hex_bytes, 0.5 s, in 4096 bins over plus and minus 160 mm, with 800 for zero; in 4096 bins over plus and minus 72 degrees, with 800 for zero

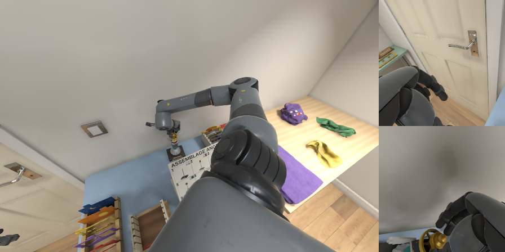R -100 579 520, 1 100 -1, 28 0 96, 32, tips 15 22 123, 26 72 125, 6 70 124, -13 41 59. L -527 472 31, 6 96 28, 100 -4 -7, 26, tips 17 -17 123, 26 -75 125, 6 -43 75, -13 -40 66. Base. Head -55 45. Camera 803, 0 70 71, 100 0 0

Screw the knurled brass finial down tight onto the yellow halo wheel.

80A80B8147FC7F628B9A380880C8008008008008008008008027FD83E800800800800800800BB9800800800800800800800800800800800800800800800800800
